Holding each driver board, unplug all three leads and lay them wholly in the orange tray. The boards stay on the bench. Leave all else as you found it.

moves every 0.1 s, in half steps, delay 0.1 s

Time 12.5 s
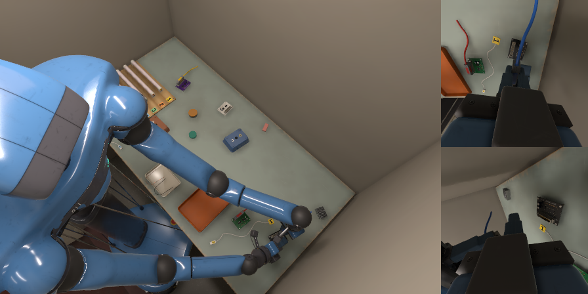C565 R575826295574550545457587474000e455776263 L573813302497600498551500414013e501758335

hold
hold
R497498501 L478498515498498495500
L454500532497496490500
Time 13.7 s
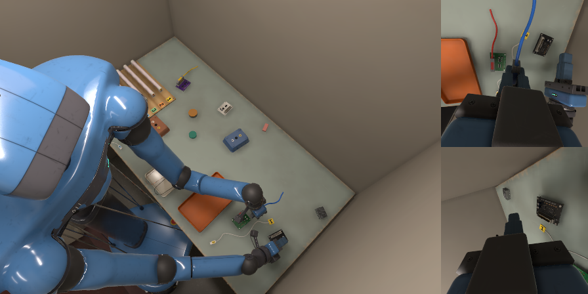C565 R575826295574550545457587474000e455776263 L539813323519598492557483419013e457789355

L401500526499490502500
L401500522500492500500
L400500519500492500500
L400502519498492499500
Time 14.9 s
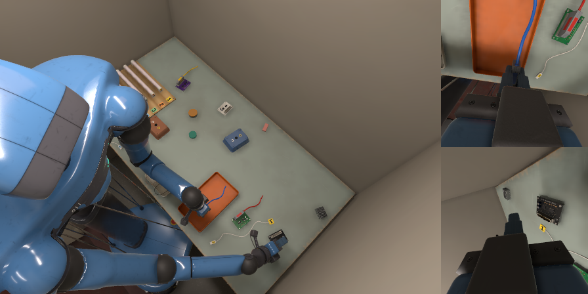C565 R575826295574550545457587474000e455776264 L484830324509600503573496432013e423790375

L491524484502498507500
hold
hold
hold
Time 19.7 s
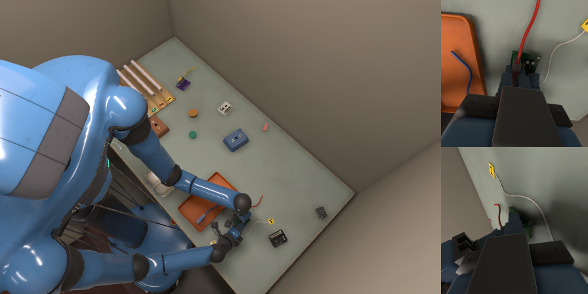C565 R534849317555555562464583458000e428788265 L527847325500600500563500422013e454790356

R490532503 L503500499
R489538502
R489542502 L505500498
R489542502
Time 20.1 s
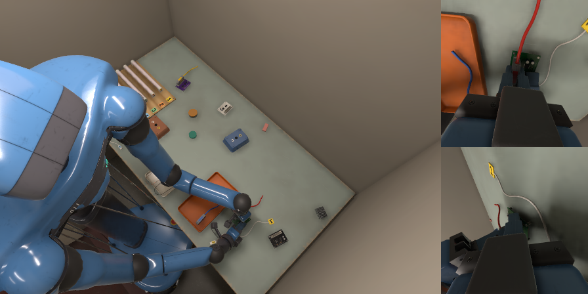C565 R534850317557553563466585460000e429788265 L527847325500600500563500423013e454790355

hold
hold
L505498498497502501500
L507490498490502511500
L506482500482500519500
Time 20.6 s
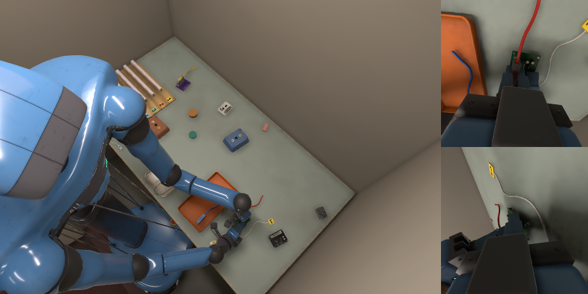C565 R534850317557552563466585460000e429788265 L527846325499600499563500422013e455789355

L506482500494500506500
L504486499512500485500
L503490499520500473500
L503490499520500473500
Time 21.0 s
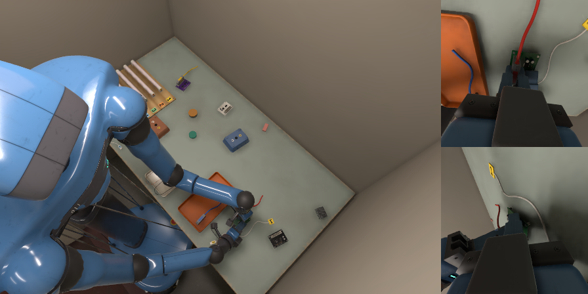C565 R534849317557552564466585461000e428788265 L527845325500600501563501422013e453790355

L504488499505502493500
L506490502486502514500
L508490503478500526500
L506490502478500526500
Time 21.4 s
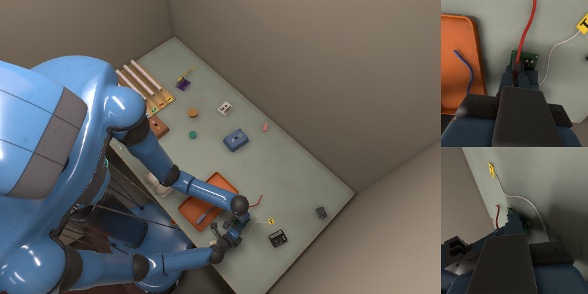C565 R534849317557552564466585461000e428788265 L527845325500600500563500422013e455789355

L504490499494500504500
L503490499512500483500
L503490499520500473500
L503490499520500475500
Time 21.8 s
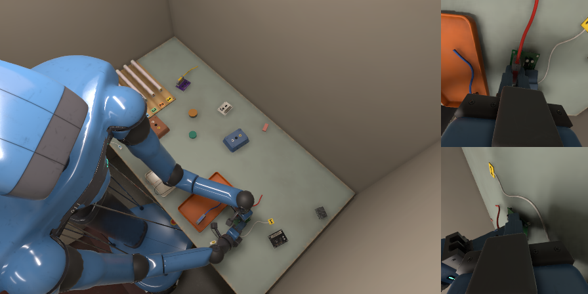C565 R534849317557552564466585461000e428788265 L527845325500600501563500423013e453790355

L504490499504502495500
L506492500489502513500
L506492500487500512500
L504492499494500506500
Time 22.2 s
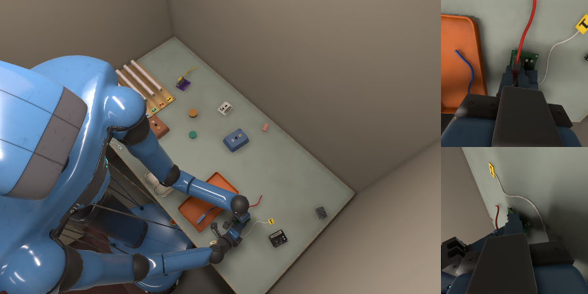C565 R534849317557552564466585461000e428788265 L527844325501600502563501422013e454790355

hold
hold
L504492499495500502500
L504492499487500512500
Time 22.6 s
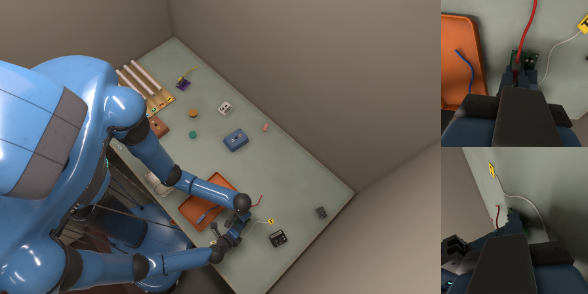C565 R534849317557552564466585461000e428788265 L527844325500600501563501423013e454790355

L506492500482500521500
L504490499494500506500
L503490499512502483500
R487542502 L501492498521500471500
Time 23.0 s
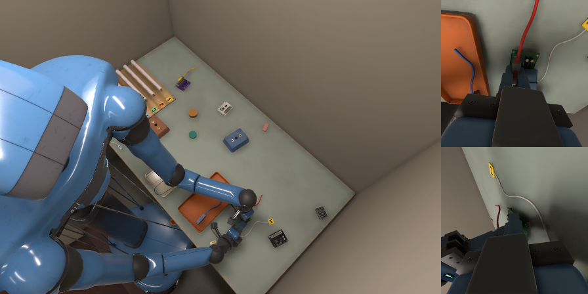C565 R534849317557552564466585461000e428788265 L527844325495600497563501422013e455789355

L503492499518500473500
L504494499501500496500
L506494502488500517500
L508496503488500517500
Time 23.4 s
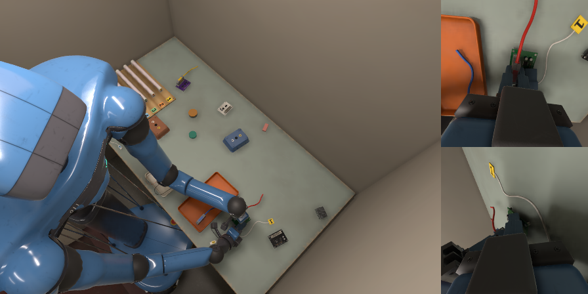C565 R534850317557552564466585461000e429788265 L527843325505600504563500422013e453790355

hold
L502504501
hold
hold
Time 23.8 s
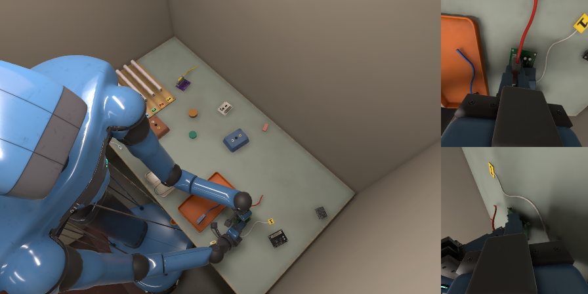C565 R534850317557552563466585460000e429788265 L527842325500600500563500422013e454790355

R492516499 L497482501
R494492498 L487462502500500500500
R490474486 L463454502498498493500
R486456474 L435458502497496486500
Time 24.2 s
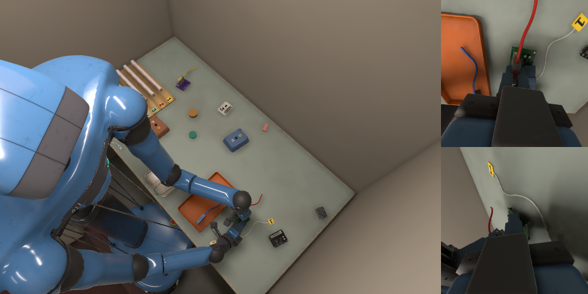C565 R533848317555555563464583458000e426789265 L526837325501600500563499422013e450791357

R482434468 L418466504497494484500
R486416469 L413476505498494487500
R492410474 L413488505501494492500
R497408480 L413498507501494496500
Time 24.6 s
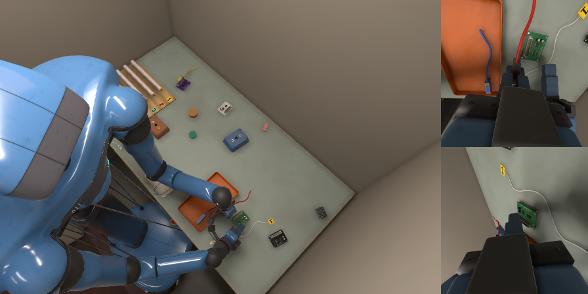C565 R530833310555556562463583458000e419790262 L508830326513599498566490425013e431792366

R500406481 L414506508502494501500
R498404482 L413512507504494501500
R496404482 L413516507507494505500
R495408483 L416520508510496508500
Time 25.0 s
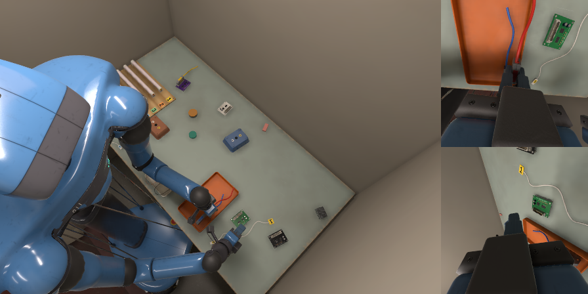C565 R529812306555556562463583458000e419790262 L489831327513599502569492428013e419789377

R498426487 L433518508507496509500
R500448489 L454514505506496508500
R502472494 L478508501
L494504500
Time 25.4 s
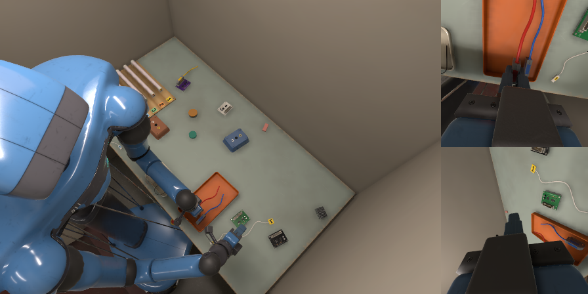C565 R528797303555556562463583458000e421790261 L476834329508599507571500430013e418788383

hold
hold
hold
hold
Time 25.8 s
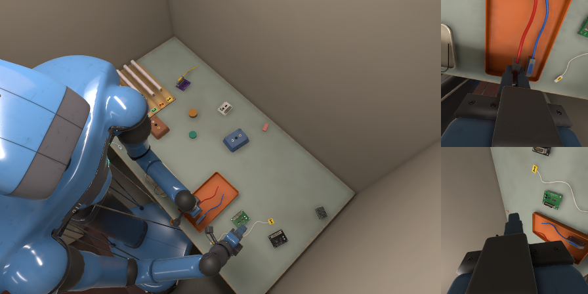C565 R529797303555556562463583458000e421790261 L476835329507599507571500430013e418788383

L501520498496500505500
L499540496491500507500
L499546496491500507500
L499544497494500506500
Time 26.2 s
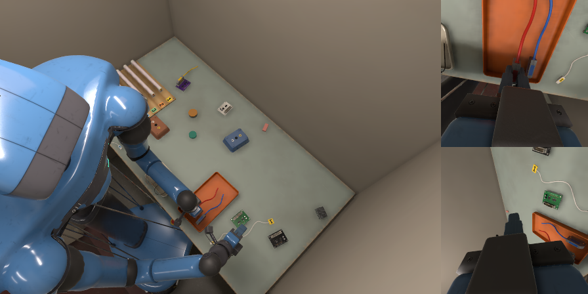C565 R529797303555556562463583458000e421790261 L476840328503600503571500430013e416788382

L499538497494502504500
L499532497497500503511
L498520499
L500508500
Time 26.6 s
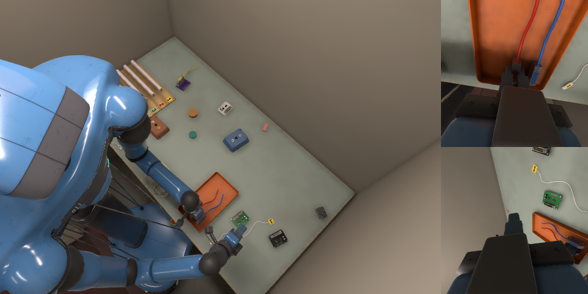C565 R529797303555556562463583458000e421790261 L475848328500600500571500430013e416788381

hold
hold
hold
hold
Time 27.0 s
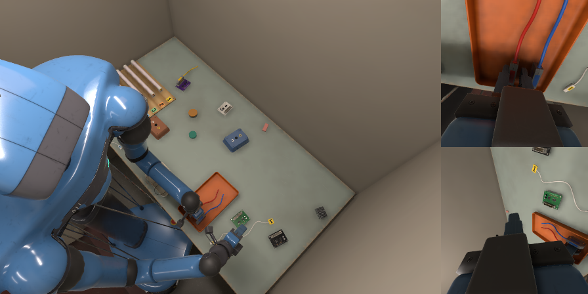C565 R529797303555556562463583458000e421790261 L476849328500600500571500430024e416788381

hold
hold
L500496500
L502470501
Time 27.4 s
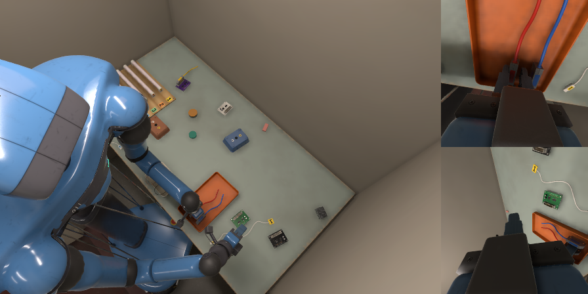C565 R529797303555556562463583458000e421790261 L475849328500600500571500430024e416788381

L508442501498502499500
L532422499495508490500
L554416498494512481500
L566412500494514476500
